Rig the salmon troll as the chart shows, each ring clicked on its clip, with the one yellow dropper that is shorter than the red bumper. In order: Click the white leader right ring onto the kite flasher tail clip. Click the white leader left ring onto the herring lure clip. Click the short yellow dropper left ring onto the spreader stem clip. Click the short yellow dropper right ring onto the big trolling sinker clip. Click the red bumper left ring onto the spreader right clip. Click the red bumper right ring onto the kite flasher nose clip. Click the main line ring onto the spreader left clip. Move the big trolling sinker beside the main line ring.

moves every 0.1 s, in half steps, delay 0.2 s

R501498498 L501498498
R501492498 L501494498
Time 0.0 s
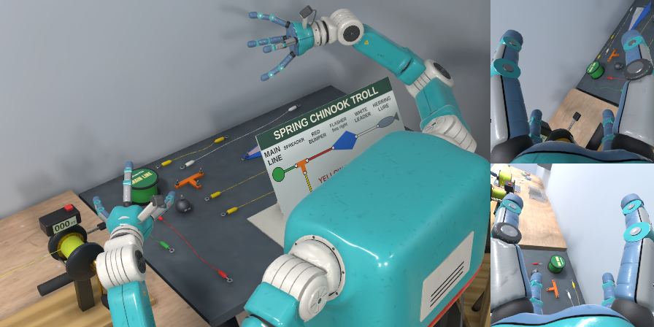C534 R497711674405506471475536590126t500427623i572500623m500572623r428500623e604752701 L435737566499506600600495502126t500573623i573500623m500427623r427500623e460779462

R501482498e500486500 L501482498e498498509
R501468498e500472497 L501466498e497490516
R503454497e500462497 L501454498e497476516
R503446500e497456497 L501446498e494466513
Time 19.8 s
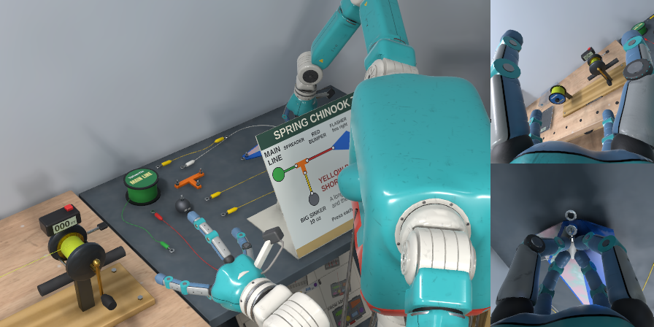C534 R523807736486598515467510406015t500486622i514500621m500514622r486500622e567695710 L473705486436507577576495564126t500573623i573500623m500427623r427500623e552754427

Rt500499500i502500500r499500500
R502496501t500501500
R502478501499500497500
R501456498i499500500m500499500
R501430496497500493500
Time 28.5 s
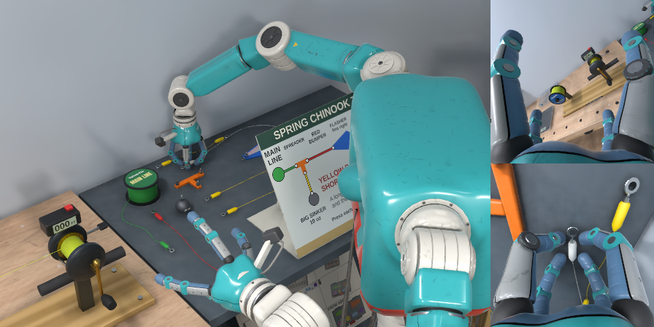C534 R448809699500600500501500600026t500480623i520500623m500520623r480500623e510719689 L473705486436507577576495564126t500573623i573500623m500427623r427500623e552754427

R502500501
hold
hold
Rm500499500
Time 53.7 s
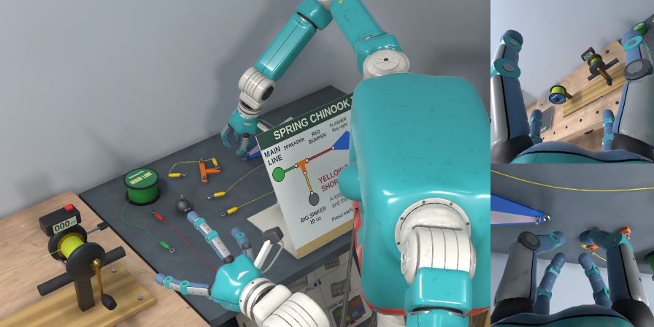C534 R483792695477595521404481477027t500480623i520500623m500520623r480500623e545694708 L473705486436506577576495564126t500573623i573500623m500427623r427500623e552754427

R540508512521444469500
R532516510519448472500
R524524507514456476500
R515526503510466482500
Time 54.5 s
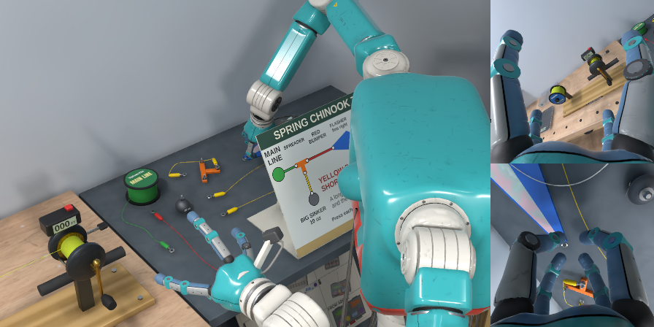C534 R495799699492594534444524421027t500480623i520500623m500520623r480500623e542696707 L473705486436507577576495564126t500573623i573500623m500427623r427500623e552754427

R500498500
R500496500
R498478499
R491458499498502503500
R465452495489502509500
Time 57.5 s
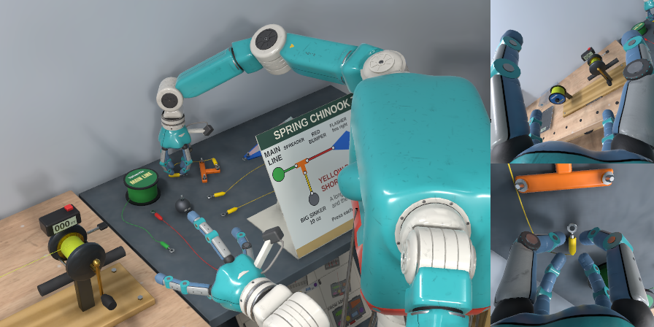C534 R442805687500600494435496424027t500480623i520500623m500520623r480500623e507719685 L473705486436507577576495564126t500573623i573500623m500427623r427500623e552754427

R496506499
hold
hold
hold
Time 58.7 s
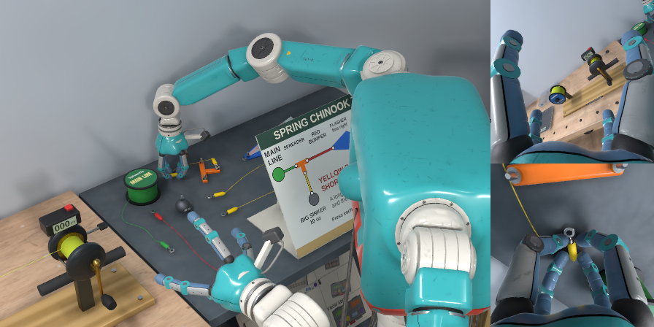C534 R440809687500600496435497424019t500485623i516500623m500517623r485500623e504723682 L473705486436507577576495564126t500573623i573500623m500427623r427500623e552754427

Rt500501500i498500500m500498500r501500500
R502502497t500511494i484500491m500483491r516500491
Rt500521487i471500480m500470480r529500480
Rt500527480i465500470m500464470r536500470
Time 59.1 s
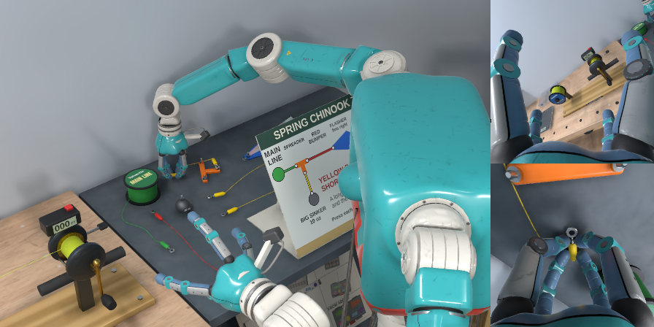C534 R440808687500600496435497424015t500487624i514500624m500516624r487500624e504722682 L473705486436506577576495564126t500573623i573500623m500427623r427500623e552754427

Rt500525482i467500473m500467474r533500473
Rt500520487i473500480m500472480r528500479
R501502498t500516489
R502494497500508500500t500517488i472500479m500471478r528500478
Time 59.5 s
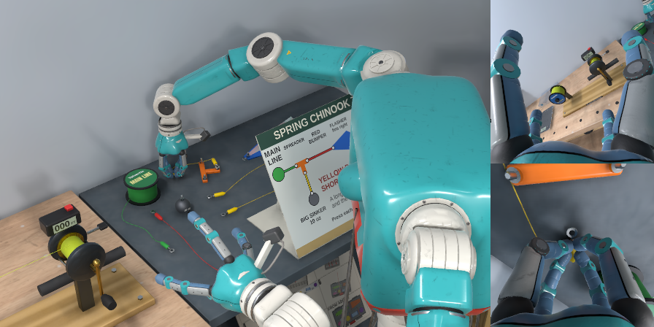C534 R440808687500600496435497424006t500493621i510500622m500512622r490500622e504722682 L473705486436506577576495564126t500573623i573500623m500427623r427500623e552754427

R506486494500520500500t500518488i471500478m500470477r529500477
R507484493500540500500t500518487i471500477m500469476r530500476
R509486494501558498500t500519486i470500475m500468475r531500474
R507490493501566498500e497478501
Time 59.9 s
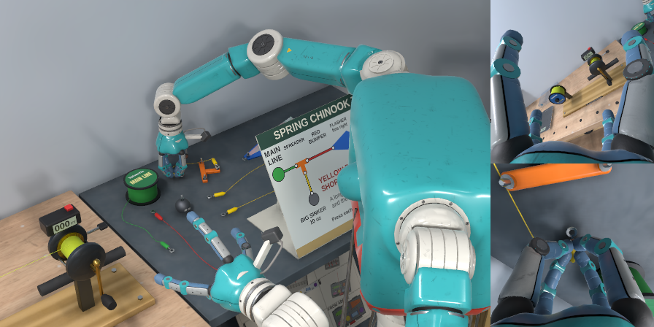C534 R440807686500600496428498431005t500493621i509500622m500512622r490500622e505721683 L473705486436507577576495564126t500573623i573500623m500427623r427500623e552754427

R506492494501568498500t500520485i469500473m500467473r533500472e497482501
R507494493501568498500e499488502
R509496494501568498500e500486500
R508498496501568498500e497490498
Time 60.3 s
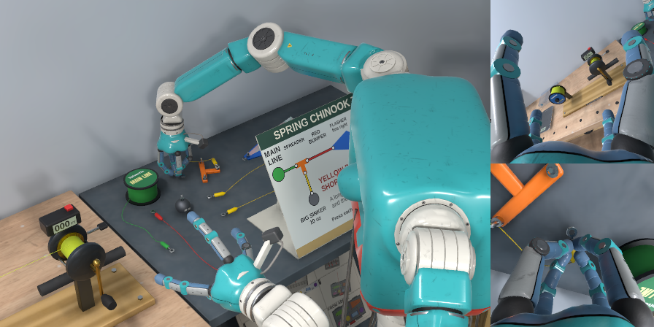C534 R442806685500600497404499473005t500493621i509500622m500512622r490500622e505717684 L473705486436507577576495564126t500573623i573500623m500427623r427500623e552754427

R507498493501568498500
R507500493503568499500
R506500494503568499500
R506500494500568500500
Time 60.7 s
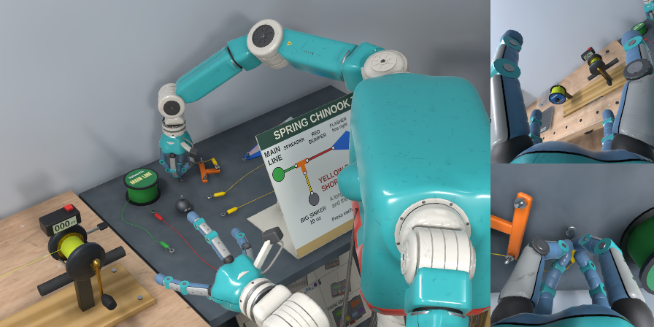C534 R443806683501600499403501523005t500493621i509500622m500512622r490500622e505714684 L473705486436507577576495564126t500573623i573500623m500427623r427500623e552754427

R506502494500566500500
R507506497502554501500e493496496
R505508496502540501500
R504504498500522500500
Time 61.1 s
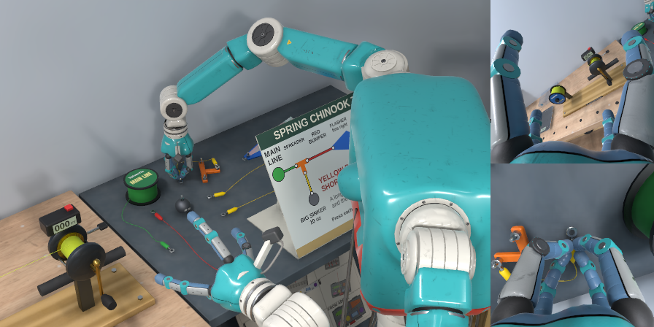C534 R444807683501600500425501566005t500493621i509500622m500512622r490500622e505713684 L473705486436507577576495564126t500573623i573500623m500427623r427500623e552754427

R501500498500508500500
hold
hold
hold
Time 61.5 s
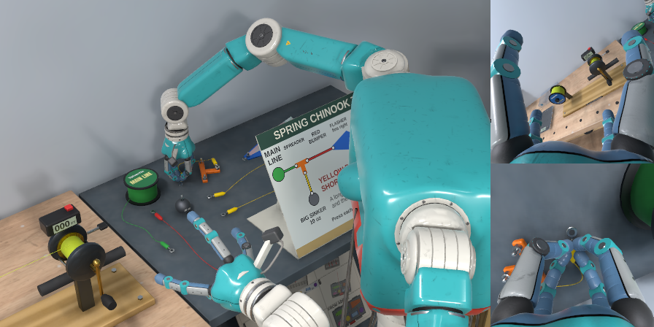C534 R445808682500600500435500576005t500493621i509500622m500512622r490500622e504713683 L473705486436507577576495564126t500573623i573500623m500427623r427500623e552754427

Rt500514489i475500480m500474480r526500480
Rt500500498i493500494m500491494r508500494
Rt500489502i508500500m500506500r493500500
Rt500487503i511500501m500509501r490500501
Rt500487503i513500502m500509501r490500501
Rt500494501i507500502r494500501
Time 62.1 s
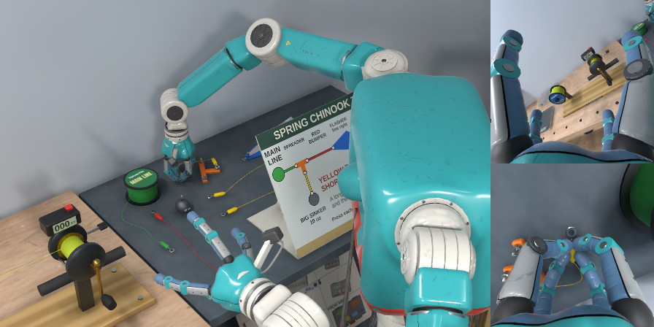C534 R445808682500600500435500576009t500490620i510500621m500513622r488500622e504713683 L473705486436507577576495564126t500573623i573500623m500427623r427500623e552754427

Rt500499500i502500501m500502500r498500500
R502498501
R502502504t500504499i495500498m500495498r505500498
R503504509t500501500i499500500m500499500r501500500
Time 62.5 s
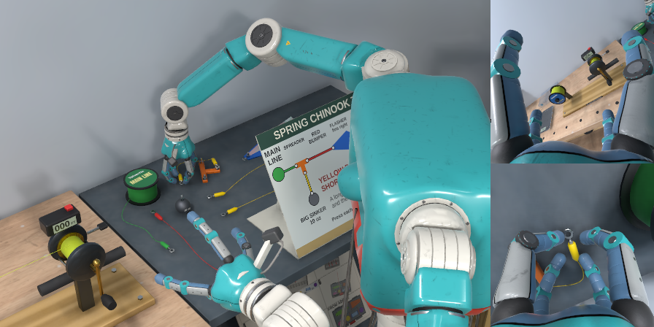C534 R445808682500600500434500576029t500479623i521500623m500521623r479500623e504713683 L473705486436507577576495564126t500573623i573500623m500427623r427500623e552754427

R502504508t500502499i495500498m500496499r504500499
Rt500502499r503500499
Rt500499501i502500501m500501501r498500501
hold
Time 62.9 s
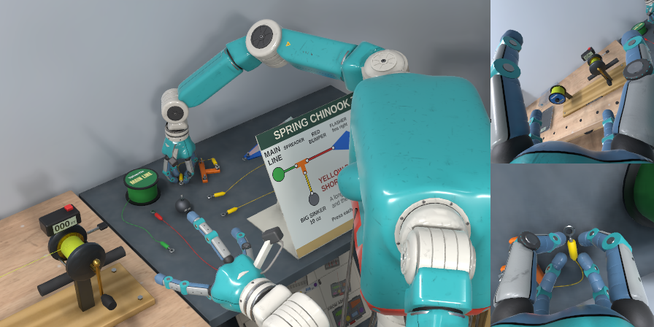C534 R445809683500600500435500576024t500481622i518500622m500518622r482500622e504714683 L473705486436507577576495564126t500573623i573500623m500427623r427500623e552754427

R503498499
R506498499t500497502m500502501
R507498500t500497501
R507500500i502500500m500501500
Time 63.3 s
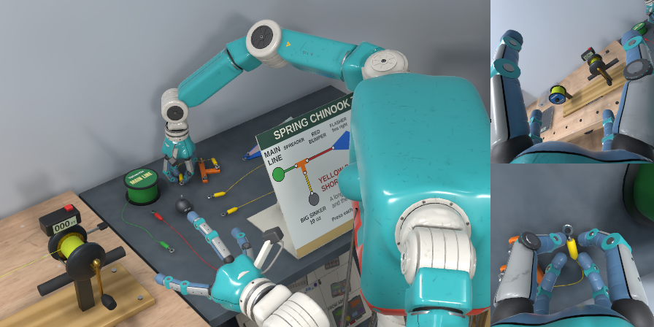C534 R445809683500600500435500576024t500481623i518500623m500519623r481500623e505714683 L473705486436507577576495564126t500573623i573500623m500427623r427500623e552754427

R504502501i501500500
hold
hold
Rt500504500i495500500m500495500r505500500
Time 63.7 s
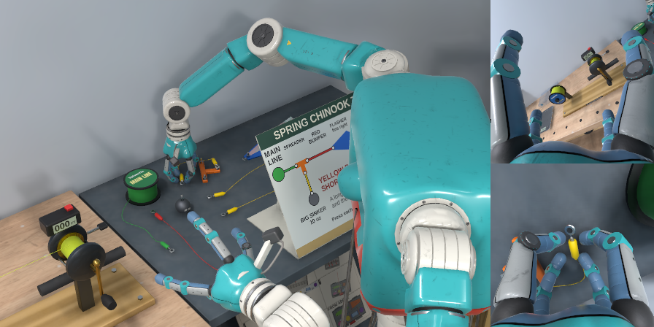C534 R445809683500600500434500576026t500480623i520500623m500520623r480500623e505713684 L473705486436506577576495564126t500573623i573500623m500427623r427500623e552754427

R503500502
Rt500505500i495500500m500495500r505500500
Rt500505500i495500500m500495500r505500500
Rt500505500i495500500m500495500r505500500
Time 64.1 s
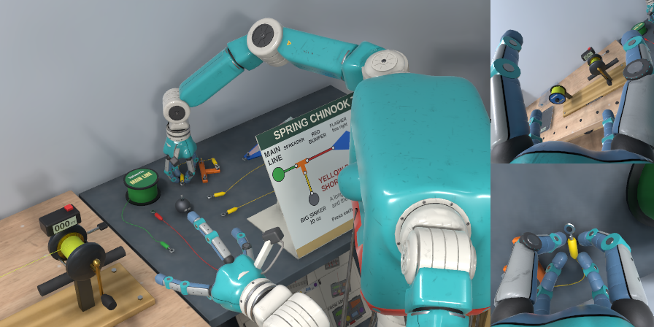C534 R446809683500600500434500576021t500483623i517500623m500517623r483500623e505713684 L473705486436506577576495564126t500573623i573500623m500427623r427500623e552754427

Rt500500499i497500500m500499500r505500500
Rt500505498i493500497m500492497r507500497
Rt500515491i479500487m500478487r520500487
Rt500515492m500479487r520500487
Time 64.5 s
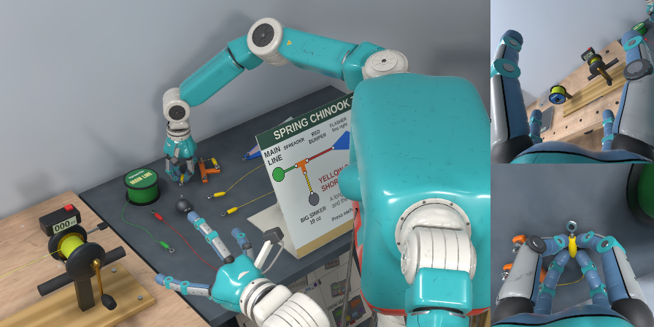C534 R446808684500600500434500576016t500486624i514500624m500515624r487500624e505713684 L473705486436506577576495564126t500573623i573500623m500427623r427500623e552754427

Rt500503498i494500497m500494497r506500497
Rt500496501i503500502m500503501r497500502
Rt500495501i505500501m500504501r496500501
Rt500494501i505500501m500505501r495500501
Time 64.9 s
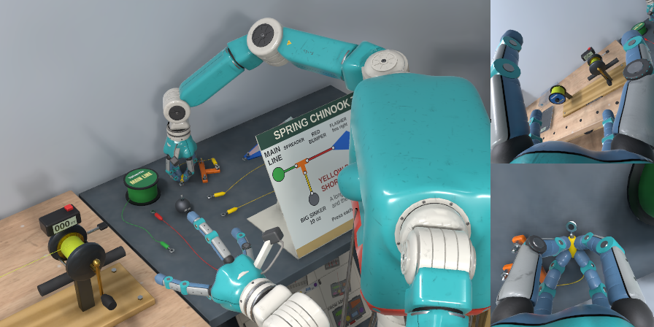C534 R446809684500600500434500576011t500488622i512500622m500513623r489500622e505713684 L473705486436506577576495564126t500573623i573500623m500427623r427500623e552754427

Ri505500500
Ri504500501m500504501r496500501
Ri504500501m500505501r496500501
Rr496500501
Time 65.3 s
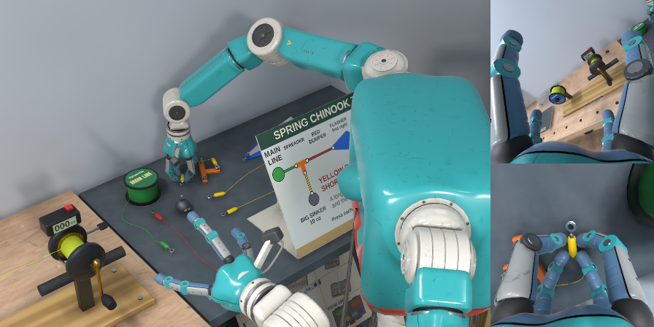C534 R446809684500600500434500576021t500482623i516500623m500516623r485500623e505713684 L473705486436506577576495564126t500573623i573500623m500427623r427500623e552754427

R502500497t500499500i504500501m500505501r496500501
R502500494
Rt500501500r497500501
R501502496
